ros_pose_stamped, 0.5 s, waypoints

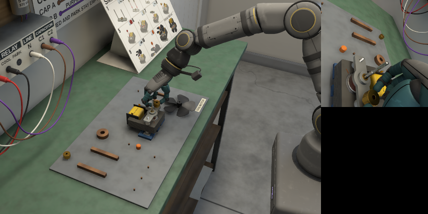R 550 -55 934, 0 0 -100, 77 64 0, 12, tips 15 22 91, 15 56 92, 5 37 59. Base. Camera 339 749 1608, 18 -75 -63, -96 -26 3
pose: {position: {x: 0.5503, y: -0.0551, z: 0.9340}, orientation: {x: -0.424, y: -0.906, z: -0.001, w: 0.003}}
gripper: {position: 0.0124}
thumb: {thumb_x: 0.0146, thumb_y: 0.0216, thumb_z: 0.0911}
index: {index_x: 0.0149, index_y: 0.0559, index_z: 0.0920}
middle: {middle_x: 0.0053, middle_y: 0.0373, middle_z: 0.0595}
base: {forward: 0.0000, left: 0.0000, turn_left: 0.000}

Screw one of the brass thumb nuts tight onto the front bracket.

pose: {position: {x: 0.5510, y: -0.0549, z: 0.9345}, orientation: {x: -0.428, y: -0.904, z: -0.001, w: 0.000}}
gripper: {position: 0.0015}
thumb: {thumb_x: 0.0069, thumb_y: 0.0301, thumb_z: 0.0900}
index: {index_x: 0.0227, index_y: 0.0463, index_z: 0.0911}
middle: {middle_x: 0.0053, middle_y: 0.0373, middle_z: 0.0596}
base: {forward: 0.0006, left: 0.0005, turn_left: 0.000}
